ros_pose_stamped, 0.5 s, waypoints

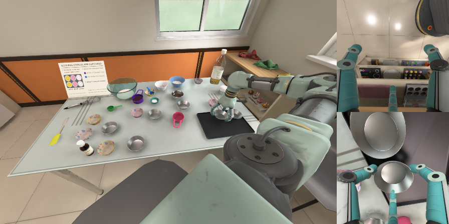R 252 -626 32, 0 0 -100, -22 98 0, 79, tips 0 -47 146, 41 24 147, -41 24 147. L 67 622 141, 0 0 -100, -1 -100 0, 142, tips 0 82 147, 71 -41 147, -71 -41 147. Base. Head -40 45. Camera 83 -53 547, 54 -46 -70, -64 -77 0
right_pose: {position: {x: 0.2518, y: -0.6262, z: 0.0319}, orientation: {x: -0.111, y: 0.994, z: 0.001, w: 0.000}}
right_gripper: {position: 0.0790}
right_thumb: {thumb_x: 0.0000, thumb_y: -0.0466, thumb_z: 0.1464}
right_index: {index_x: 0.0412, index_y: 0.0242, index_z: 0.1466}
right_middle: {middle_x: -0.0414, middle_y: 0.0244, middle_z: 0.1467}
left_pose: {position: {x: 0.0668, y: 0.6215, z: 0.1406}, orientation: {x: -1.000, y: 0.003, z: 0.000, w: 0.001}}
left_gripper: {position: 0.1421}
left_thumb: {thumb_x: 0.0000, thumb_y: 0.0820, thumb_z: 0.1466}
left_index: {index_x: 0.0711, index_y: -0.0410, index_z: 0.1465}
left_middle: {middle_x: -0.0711, middle_y: -0.0410, middle_z: 0.1465}
base: {forward: 0.0000, left: 0.0000, turn_left: 0.000}
head: {pan: -0.698, tilt: 0.781}

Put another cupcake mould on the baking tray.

right_pose: {position: {x: 0.2516, y: -0.6263, z: 0.0319}, orientation: {x: -0.111, y: 0.994, z: 0.000, w: 0.000}}
right_gripper: {position: 0.0988}
right_thumb: {thumb_x: 0.0000, thumb_y: -0.0574, thumb_z: 0.1463}
right_index: {index_x: 0.0490, index_y: 0.0290, index_z: 0.1466}
right_middle: {middle_x: -0.0501, middle_y: 0.0295, middle_z: 0.1467}
left_pose: {position: {x: 0.0667, y: 0.6215, z: 0.1406}, orientation: {x: -1.000, y: 0.003, z: 0.000, w: 0.001}}
base: {forward: 0.0001, left: 0.0001, turn_left: 0.000}
head: {pan: -0.697, tilt: 0.780}
